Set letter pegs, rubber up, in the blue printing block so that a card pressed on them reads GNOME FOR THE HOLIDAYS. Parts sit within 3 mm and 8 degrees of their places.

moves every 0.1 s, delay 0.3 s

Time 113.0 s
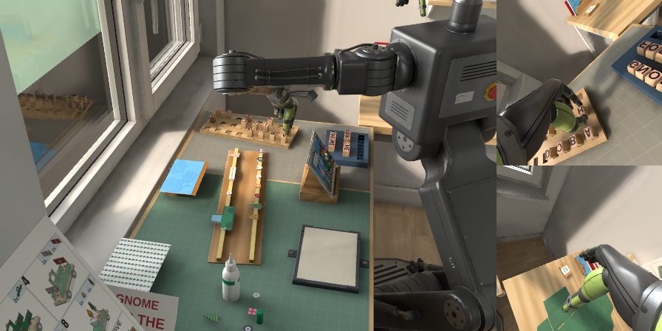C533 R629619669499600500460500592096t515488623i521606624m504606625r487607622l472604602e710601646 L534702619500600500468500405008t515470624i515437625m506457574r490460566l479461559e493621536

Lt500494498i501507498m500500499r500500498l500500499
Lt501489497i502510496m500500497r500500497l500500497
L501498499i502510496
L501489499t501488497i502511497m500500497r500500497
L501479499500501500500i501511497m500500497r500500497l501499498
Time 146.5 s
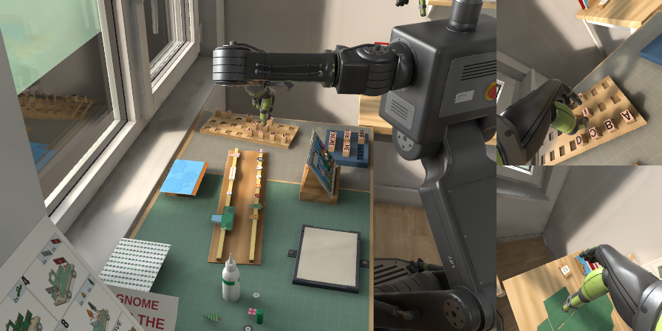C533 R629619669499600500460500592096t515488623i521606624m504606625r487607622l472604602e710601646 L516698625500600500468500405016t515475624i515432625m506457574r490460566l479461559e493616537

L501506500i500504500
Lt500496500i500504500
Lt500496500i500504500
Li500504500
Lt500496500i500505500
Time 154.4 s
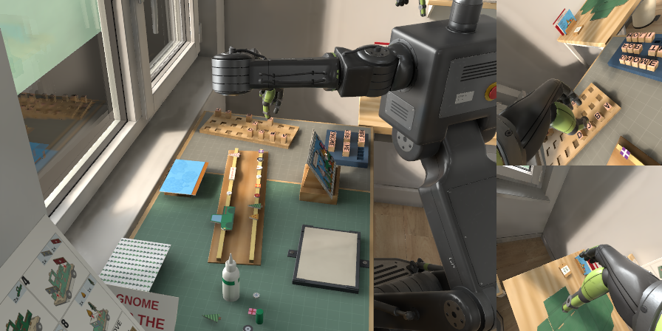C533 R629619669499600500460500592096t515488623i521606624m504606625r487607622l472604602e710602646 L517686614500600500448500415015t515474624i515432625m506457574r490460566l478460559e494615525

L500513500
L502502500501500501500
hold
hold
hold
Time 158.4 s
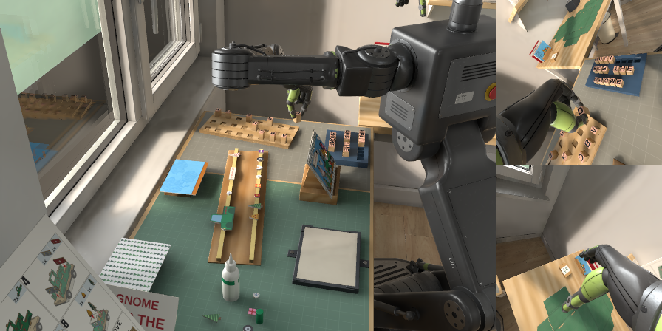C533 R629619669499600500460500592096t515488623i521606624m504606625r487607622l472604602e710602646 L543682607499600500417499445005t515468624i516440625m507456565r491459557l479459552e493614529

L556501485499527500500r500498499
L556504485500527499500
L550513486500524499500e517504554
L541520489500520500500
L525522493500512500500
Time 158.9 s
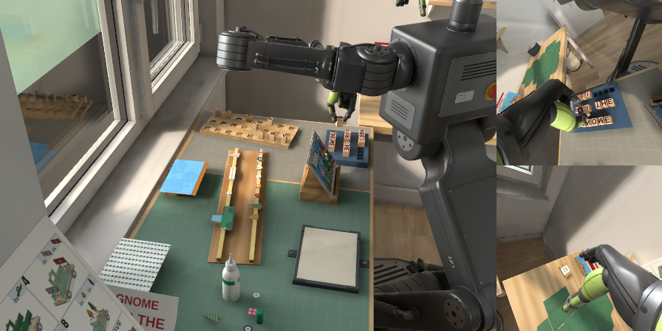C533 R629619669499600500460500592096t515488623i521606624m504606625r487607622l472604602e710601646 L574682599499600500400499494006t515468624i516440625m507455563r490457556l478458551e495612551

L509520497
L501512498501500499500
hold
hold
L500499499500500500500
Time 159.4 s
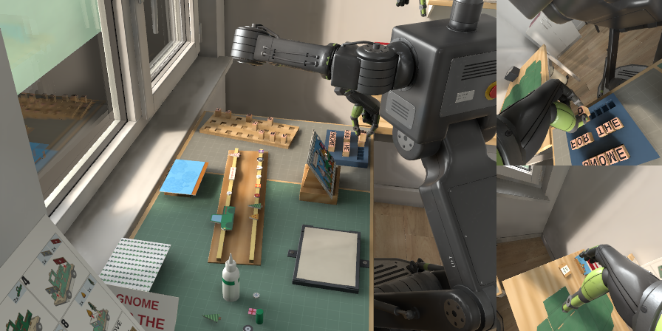C533 R629619669499600500460500592096t515488623i521606624m504606625r487607622l472604602e710601646 L589693596499600500402499518006t515468624i516440625m507455563r490457556l478458551e503617572

hold
hold
L499499499
hold
hold
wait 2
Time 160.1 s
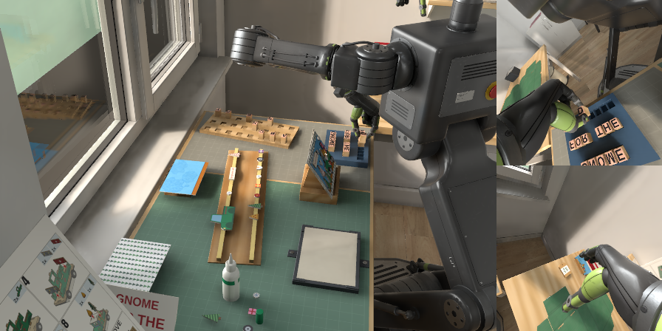C533 R629619669499600500460500592096t515488623i521606624m504606625r487607622l472604602e710601646 L588693596500600500402500518006t515468624i516440625m507455563r490457556l478458551e503618572

Lt502489497i501509497
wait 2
L499502500
L499505500
L500509500501500499500
L500512500
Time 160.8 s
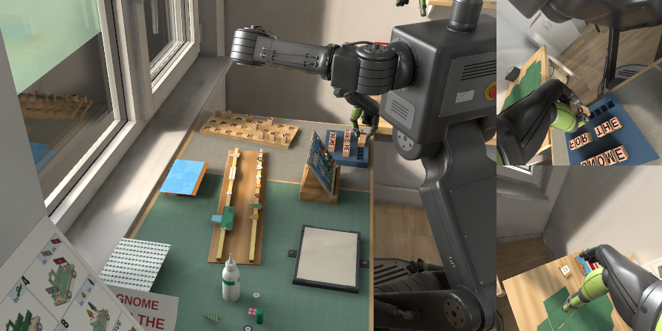C533 R629619669499600500460500592096t515488623i521606624m504606625r487607622l472604602e710601646 L588693596500600500402500518005t516468624i516440625m507455563r490457556l478458551e503618572

L500512499500500500500
L500510499
L500508499
L500506499
L500503499
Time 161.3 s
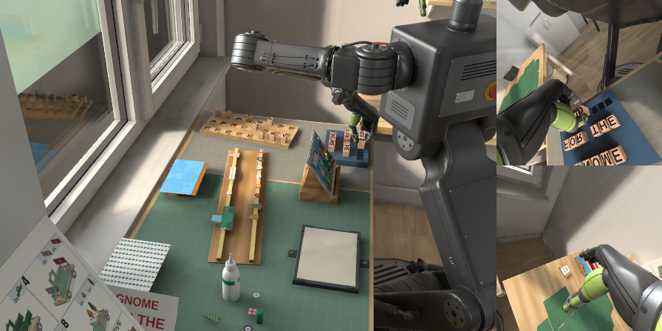C533 R629619669499600500460500592096t515488623i521606624m504606625r487607622l472604602e710601646 L588699596500600501402500519005t516468624i516440625m507455563r490457556l478458551e503621572

L500501499
hold
L500500499
hold
hold
L500500499t501492498i501507498
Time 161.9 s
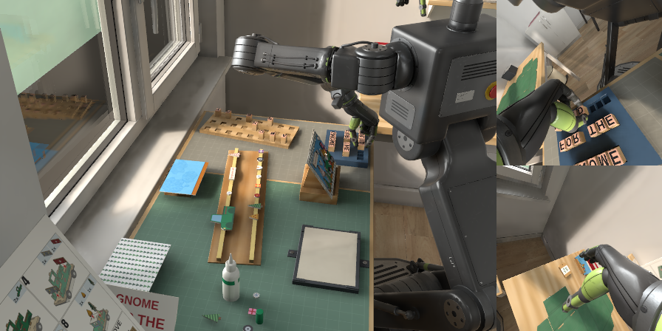C533 R629619669499600500460500592096t515488623i521606624m504606625r487607622l472604602e710601646 L588702596500600501402500518005t516468624i516440625m507455563r490457556l478458551e504623573

Lt500497499i500503499
L500498499t500501500i500499500e500497501
L500495499t500503500i500497500e499493501
L499487500t500504500i500496500
L497479500500498500500
L489474502500492500500i500496500m500500502r500501502l500501501
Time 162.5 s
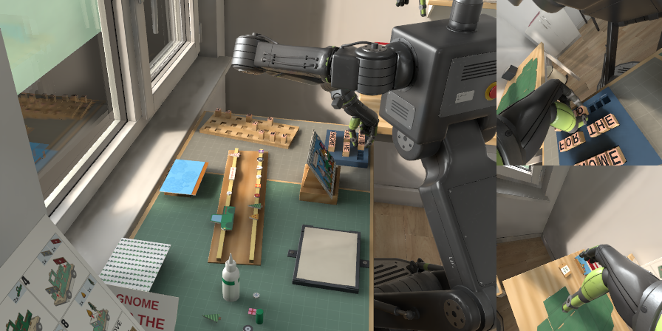C533 R629619669499600500460500592096t515488623i521606624m504606625r487607622l472604602e710601646 L588702596500600501402500518007t516469624i516439625m507455563r490457556l478458551e504623573

L479475503500485500500t500501500m500500506r500504504l501503503
L469481505500478500500t500501500i500498500r500501505l501502505
L463488507500474500500i499498500m500500506r500501503
L461492507500473500500t500501500i499499500m500499503r500500506l500500502e487493452
L460494508500472500500m500500502l500500502e491495454
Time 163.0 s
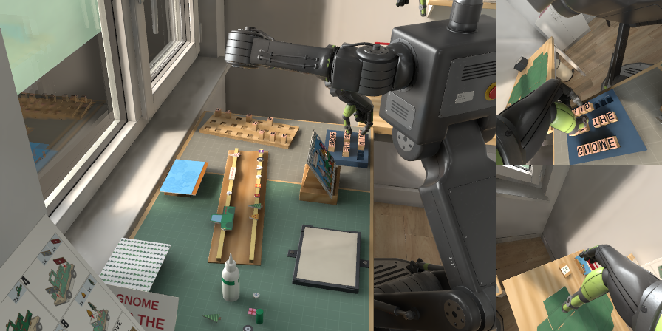C533 R629619669499600500460500592096t515488623i521606624m504606625r487607622l472604602e710602646 L582690597500600501400500502013t515473624i516433625m507456567r490459558l479460553e500617565

L460496508500471500500m500500502r500501505e495498457
L460497508500471500500t500501500r500500502l500500502
L460498508500472500500m499500502l500500502
L460498508500472501500
L460500508500472501500l501500502
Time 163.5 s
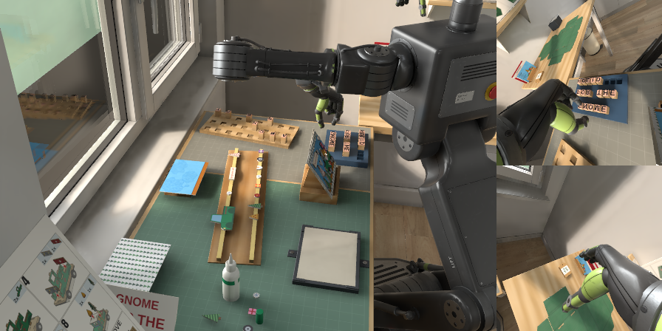C533 R629619669499600500460500592096t515488623i521606624m504606625r487607622l472604602e710601646 L560687602500600501413501451015t515474624i515432625m507456571r490460566l479461557e494614539

L461502508500472500500m500501501
L463509507500473500500
L468516506500476500500m500501501
L480520504500485500500m500500501
L493519501
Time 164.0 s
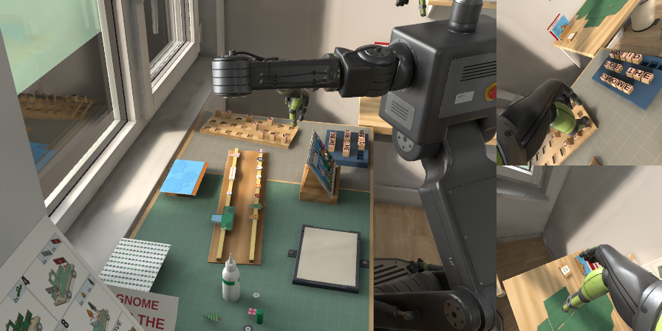C533 R629619669499600500460500592096t515488623i521606624m504606625r487607622l472604602e710602646 L537688606500600500450500413015t515474624i515432625m506456573r490460566l479461560e494616522

L500511500500499501500
L501503499
hold
hold
hold
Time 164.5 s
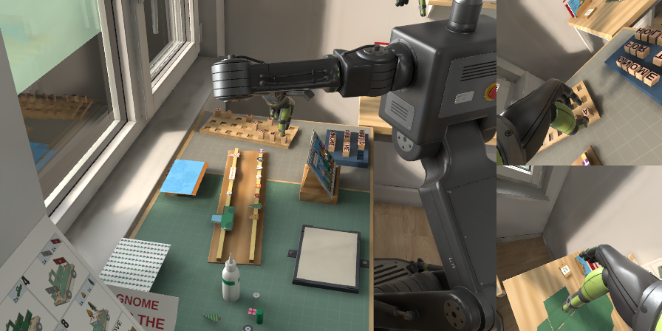C533 R629619669499600500460500592096t515488623i521606624m504606625r487607622l472604602e710602646 L530697608500600500468500405015t515474624i515432625m506457574r490460566l479461560e494618522

hold
L501499500
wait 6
L501501500
L501505501
L500509501
L500512500t500497500i500505500e499501507
L501510499e499499506
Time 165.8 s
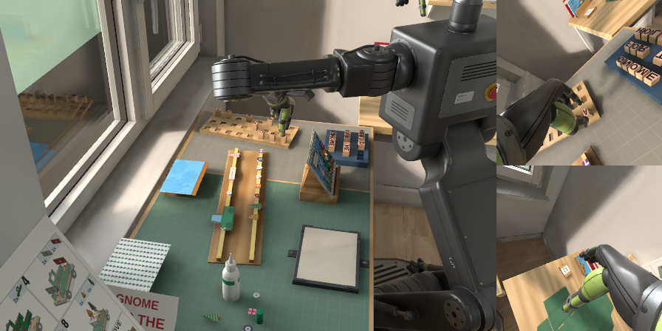C533 R629619669499600500460500592096t515488623i521606624m504606625r487607622l472604602e710602646 L530697608500600500467500405015t515474624i515432625m506457574r490460566l479461560e494618522

L501505499i500505500
L501502499t500497501i501505500
Li501505500
Lt500497500i501505500
Lt500495500i500502500
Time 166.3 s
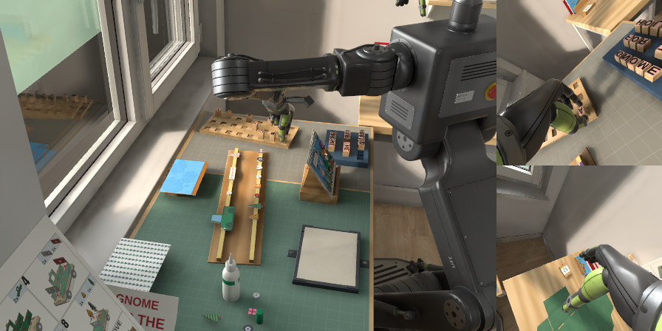C533 R629619669499600500460500592096t515488623i521606624m504606625r487607622l472604602e710601646 L530702608500600500468500405010t515472624i515436625m506457574r490460566l479461560e494618525

Lt500495499i500504499l500500499
Lt500491498i501509497m500500497r500500498l500500498
L500497500t501488496i502513495r500500497l500500497
L500489500m500500497
L502479499t501487496i502513496m500500497r500500497l501500497
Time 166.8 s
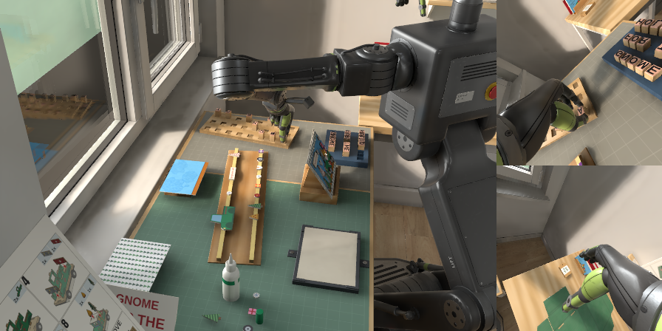C533 R629619669499600500460500592096t515488623i521606624m504606625r487607622l472604602e710601646 L530702608500600500468500405006t515469625i516439626m506456574r490460566l479461560e494618525

L507470499501504500500m500500497r500500497
L514467499500509500500m500500497l501499498
L527474499500517500500m500500497r500500497l500500498
L538482498500525500500
L543488496500529500500m500500497r500500497l500500498
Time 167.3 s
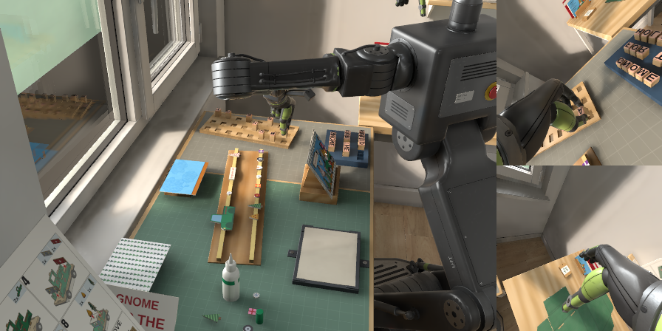C533 R629619669499600500460500592096t515488623i521606624m504606625r487607622l472604602e710601646 L531695608500600500465500406005t515469624i516441626m506456570r490460562l479461556e494617522

L544491494500530500500
L544494490499530500500m500500497r499499498l500499498e500492533
L543495488500530500500
L542496486500531500500
L542497484500531500500m500499498r500499499l500499499
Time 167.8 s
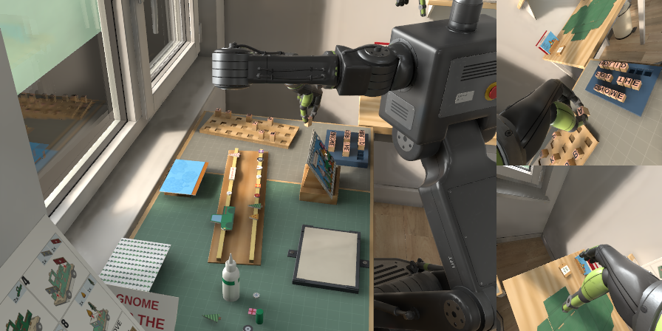C533 R629619669499600500460500592096t515488623i521606624m504606625r487607622l472604602e710601646 L551685607500600501428500431005t515469624i516441626m506456566r491460558l479460553e493614532

L541499482500530500500
L540501480500529500500e510500541
L538507479500528500500r500498499l500499500e513503543
L532515479499525500500e515508541
L520519486500516500500e513511529
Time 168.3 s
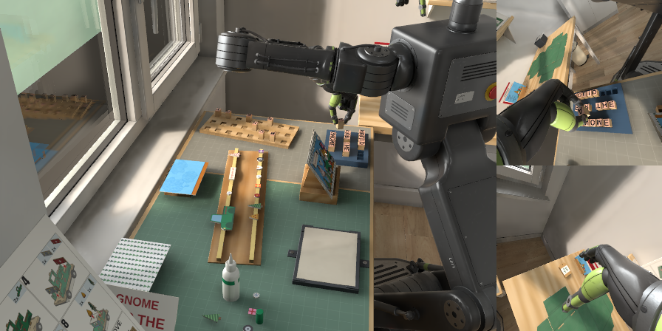C533 R629619669499600500460500592096t515488623i521606624m504606625r487607622l472604602e710601646 L573684599499600500402499482006t515469624i516441626m506455563r490459556l478459551e495612552

L508520494500507499500e506512514
L502513498e501509503
hold
hold
hold
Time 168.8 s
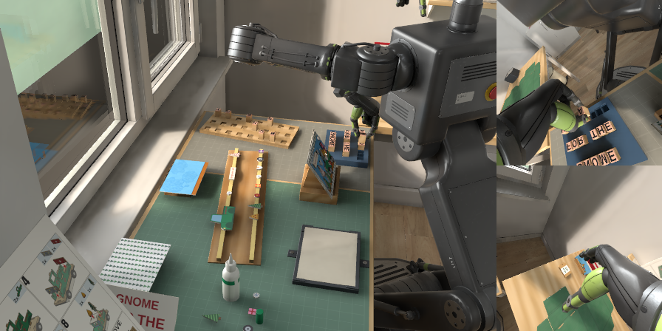C533 R629620669499600500460500592096t515488623i521606624m504606625r487607622l472604602e710602646 L587692591500600500402500519006t515469624i516441626m506455562r490457556l478458551e502616569

hold
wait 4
L499500499
hold
hold
hold
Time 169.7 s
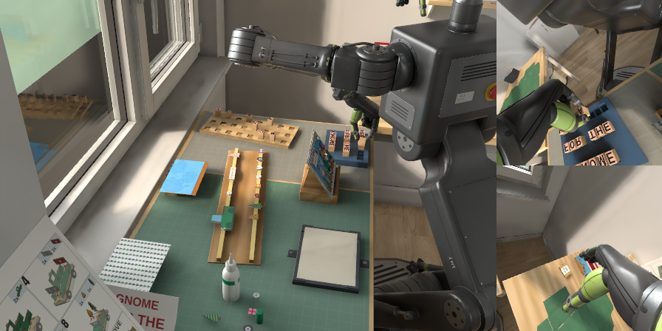C533 R629619669499600500460500592096t515488623i521606624m504606625r487607622l472604602e710602646 L587693591500600500402500519006t515469624i516441626m506455562r490457556l478458551e502617569

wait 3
L501501499500499500500
L501504499500498499500
L500508499t503487497
L500512499
L500512498
L500510499
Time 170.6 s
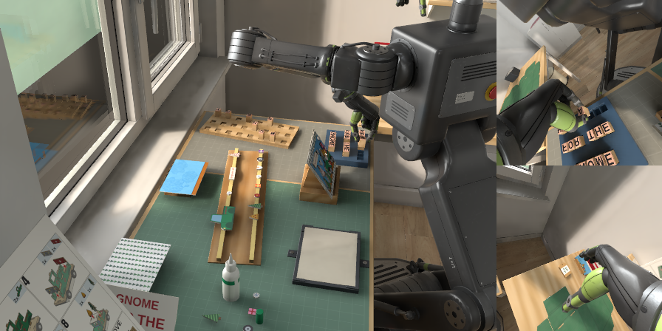C533 R629619669499600500460500592096t515488623i521606624m504606625r487607622l472604602e710602646 L588695591501600500401501517006t515469624i516441626m506455562r490457556l478458551e502618569

L500508499
L500506499
L500504499t501487496
hold
L500500499
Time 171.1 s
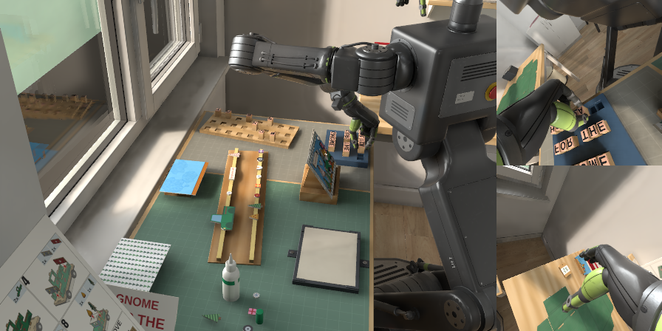C533 R629619669499600500460500592096t515488623i521606624m504606625r487607622l472604602e710602646 L587700591501600500401501517006t516469625i516441626m506455562r490457556l478458551e502622570

hold
hold
L500500499t500494498i501506498
Lt500500501i500501500
L500498499t500502500i500498500
L500495499t500504500i499496500
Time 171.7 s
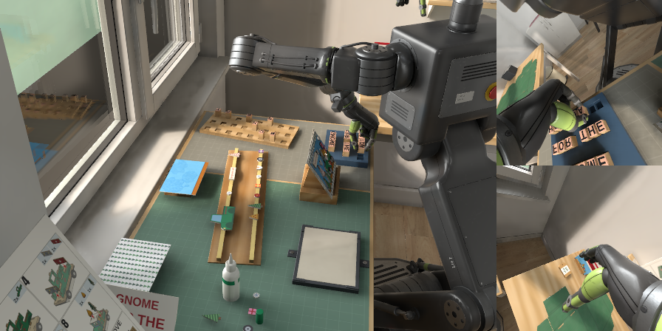C533 R629619669499600500460500592096t515488623i521606624m504606625r487607622l472604602e710602646 L587701591501600500401501517006t516469625i516441626m506455562r490457556l478458551e502622570

L500486499500499500500t500506499i499492499m500500502r500501502l500501501
L497477501500498500500m500503504r500503503l501502505
L486472507500495500500t500501500m500500506r500501505l500501503e492482484
L474471513500491500500i500499500m500502505r500501503l501502506
L460477521500486500500m500500506r500499505
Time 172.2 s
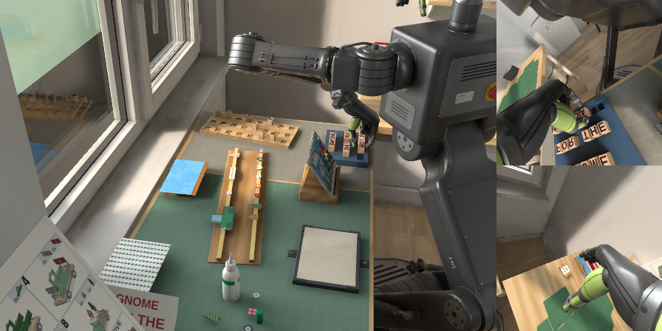C533 R629619669499600500460500592096t515488623i521606624m504606625r487607622l472604602e710602646 L587698591501600500401501516014t515474625i515435625m506455563r490458557l478458552e502621569

L451485525500482500500m500500505r500501505
L447489528500480500500m500499505r500501505l500500502
L448491528500481501500m500500502e495495474
L447493529500481501500m500500502l500500501e497495481
L447494529500480501500
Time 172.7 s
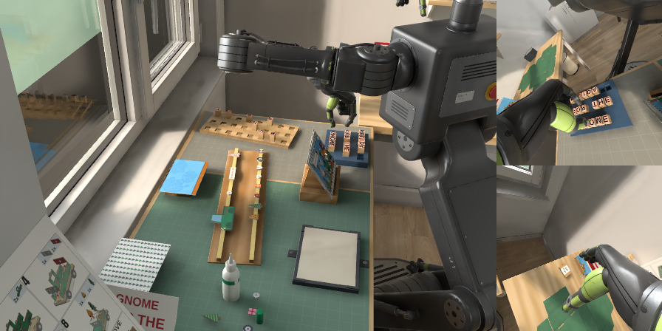C533 R629619669499600500460500592096t515488623i521606624m504606625r487607622l472604602e710601646 L568686602501600500400501492014t516474625i515432625m507457572r490459564l479461558e496615553

L447496529500480501500
L446497529500480501500t500501499
L446498528500481500500
L447498528501481500500e501499505
L447499529501480501500
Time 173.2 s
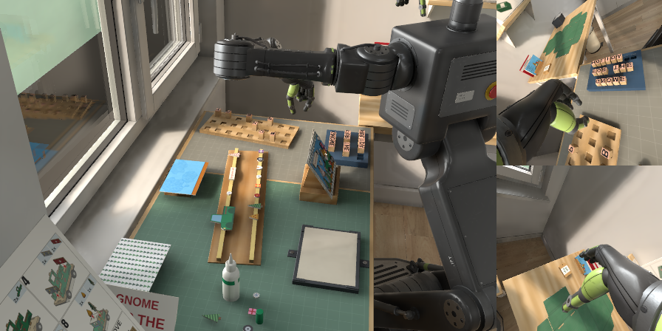C533 R629619669499600500460500592096t515488623i521606624m504606625r487607622l472604602e710601646 L538683618501600500410501456014t516474625i515432625m507457574r490460566l478461559e494614542

L448499529500480502500i500499500
L448501529500480501500
L448503529501481501500
L447505529500481501500e505505527
L448507529500481501500i500501500e509505532
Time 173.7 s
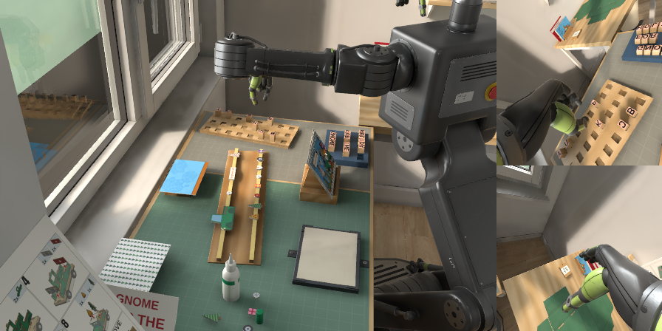C533 R629619669499600500460500592096t515488623i521606624m504606625r487607622l472604602e710602646 L509683633501600500433500426016t516475624i515432625m507457574r490460566l478461559e494614545

L453515526501482501500t500496500i501505499m500500498r500500499l500500499
L461522522501485501500t500499500i500502500m499500500r499500500l501500500
L477525513500491501500t499501500i499499500
L492523506500496501500t499502501m500500501l500500501
L500513501
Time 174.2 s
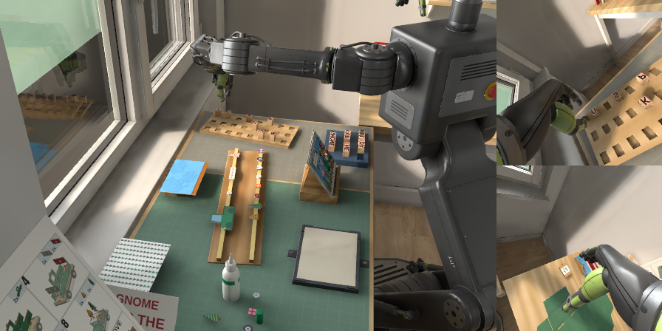C533 R629619669499600500460500592096t515488623i521606624m504606625r487607622l472604602e710601646 L481689648501600500462500407013t516473624i516434625m507457573r490460566l478461559e498619560

Li500499500r501500500
L501499499
hold
hold
hold
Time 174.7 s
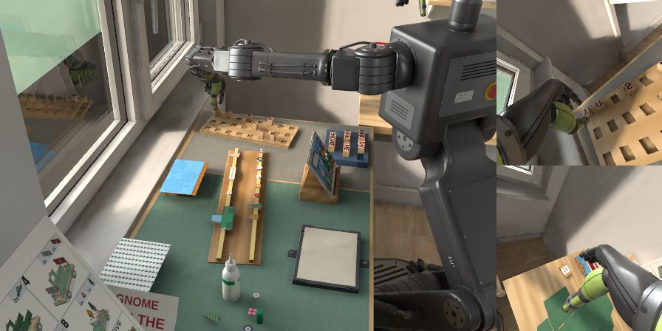C533 R629619669499600500460500592096t515488623i521606624m504606625r487607622l472604602e710601646 L476697651500600500468500405016t515475625i515431625m506457574r490460566l478461560e502626568

hold
hold
hold
hold
L502498499
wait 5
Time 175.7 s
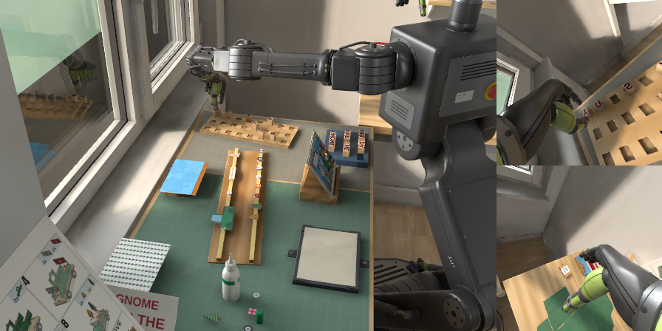C533 R629619669499600500460500592096t515488623i521606624m504606625r487607622l472604602e710601646 L477697651500600500468500405016t515475625i515431625m506457574r490460566l478461560e501626567

hold
L501501499
L500505500
L500509500
L501511499t500493499i500504500
L501508499
L501505499t500494500i500504500
L501502500t500496500i500504500
Li500504500
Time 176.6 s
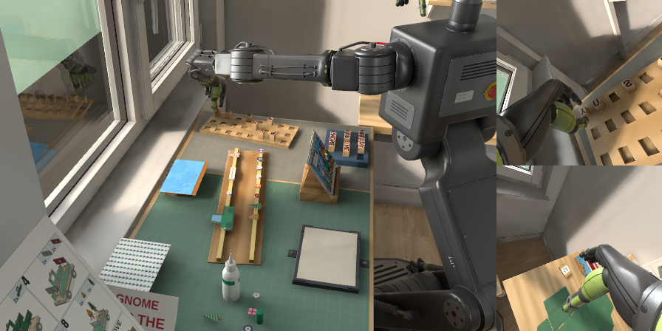C533 R629619669499600500460500592096t515488623i521606624m504606625r487607622l472604602e710601646 L476701651500600500468500405015t515474625i515432625m506457574r490460566l478461560e502629569

Lt500496500i500504500
Lt500499500i500501500
Lt501495499i501504499m500500499r500500499l501500499
Lt501491497i501509497m500500497r500500497l501500497
L500497499t501488496i501511496
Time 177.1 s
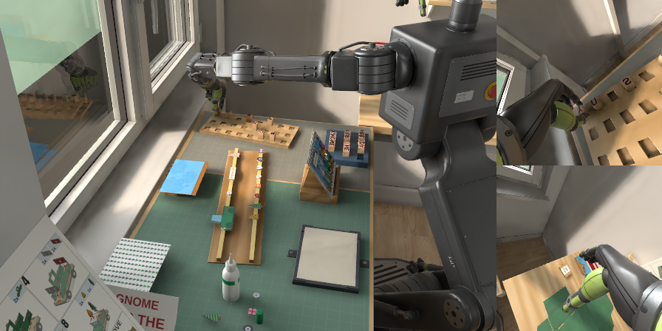C533 R629619669499600500460500592096t515488623i521606624m504606625r487607622l472604602e710601646 L477703651500600500467500405006t515468625i515437626m506457574r490460566l478461560e503630569

L501488499t501489496m500500497r500500497
L502478498t501488497i502511497m500500497r500500497l501500497
L505470497500502500500m500500497e493479492
L512467494500504500500m500500497r500500497
L528470488500509500500m500500497r499500497l500500498
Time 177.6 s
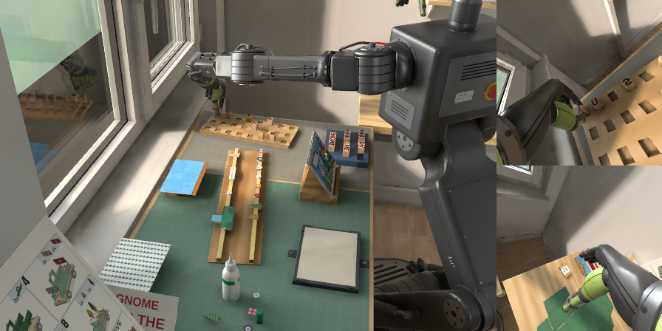C533 R629619669499600500460500592096t515488623i521606624m504606625r487607622l472604602e710601646 L476701651500600500468500405004t515466624i515438625m507457571r491460563l479461557e502629569

L542477481500514500500
L550484478500517500500t501489496m500500497r500499497l500499498
L552488476500519500500
L554490474499519500500m500500497e496490481
L553491474499519499500m500499498r499499499l500499499e497492486
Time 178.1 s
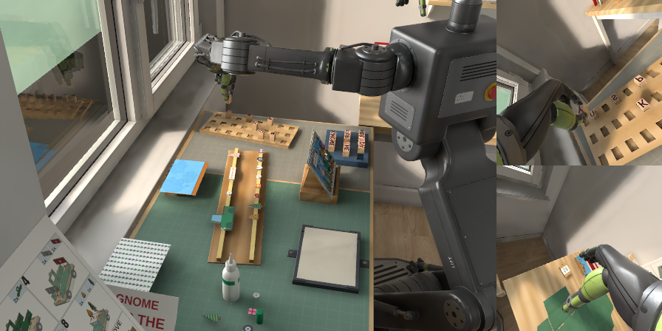C533 R629619669499600500460500592096t515488623i521606624m504606625r487607622l472604602e710602646 L488686646500600500455500411004t515466625i516438625m507456567r490460559l479461554e497617558

L553493473500519499500e498494488
L553495472500519499500
L553496471499520500500m500499499r500498499l500499499
L552496470499520500500
L551497469500519499500
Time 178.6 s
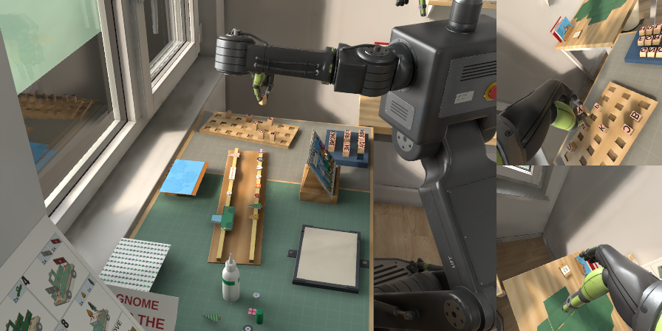C533 R629619669499600500460500592096t515488623i521606624m504606625r487607622l472604602e710602646 L516681633499600501427500432004t515466624i516438625m507456563r490459557l479459552e494612547

L551498468500519499500e500498500
L551499467500519500500e501495505
L549499468500519500500
L549501466499519499500
L549502465499519499500
